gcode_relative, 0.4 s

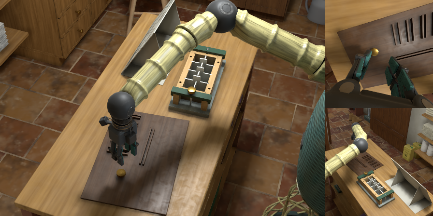R 766 215 120, 0 0 -100, -44 -90 0, 48. Camera 345 1178 1415, 20 -67 -72, -95 -31 2

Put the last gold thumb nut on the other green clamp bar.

G91 G1 X3.5 Y14.2 Z-50.1 A-0.3 B0.2 C1.9 S48.2
